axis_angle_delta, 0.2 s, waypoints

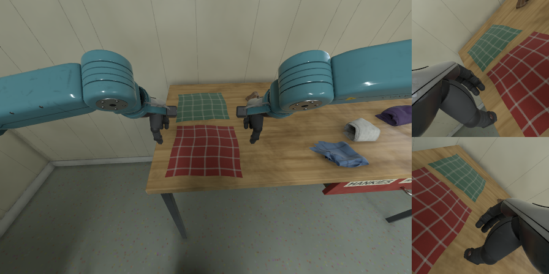R 527 -130 932, 0 0 -100, 100 0 0, 46, tips 15 17 125, 21 77 126, 4 78 125. L 527 129 931, -1 0 -100, -100 0 1, 46, tips 15 -16 124, 21 -78 125, 4 -78 125. Base. Head 0 45. Camera 210 1 1227, 71 0 -71, 0 -100 0

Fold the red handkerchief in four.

right position: 0.0 -0.1 0.0; rotation: 0.93 0.36 0.09 0.1; gripper: 4.6; thumb: 0.0 0.0 0.0; index: 0.0 0.0 0.0; middle: 0.0 0.0 0.0
left position: 0.0 -0.1 0.0; rotation: 0.97 0.11 0.21 0.1; gripper: 4.6; thumb: 0.0 0.1 0.0; index: 0.0 0.1 0.0; middle: 0.0 0.0 0.0
base: -0.1 2.5 -0.2
